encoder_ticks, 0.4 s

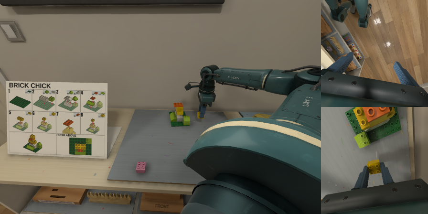R joints 57 108 -65 95 -81 83 -45, 279 -603 77, 0 1 -100, 56 -83 0, 31. L joints 2 117 31 124 -49 99 -136, 282 306 276, 0 0 -100, 0 100 0, 110. Torso joints 258. Base. Head -49 32. Camera 88 -67 447, 56 -64 -53, -75 -66 0
2701,3272,1304,3134,1128,2987,1536,31,2076,3379,2399,3455,1493,3176,503,110,258,0,0,2048,1493,2414

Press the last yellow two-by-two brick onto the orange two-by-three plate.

2742,3098,1534,3043,1038,3248,1536,0,2075,3380,2399,3455,1493,3175,503,110,258,0,0,2048,1493,2414
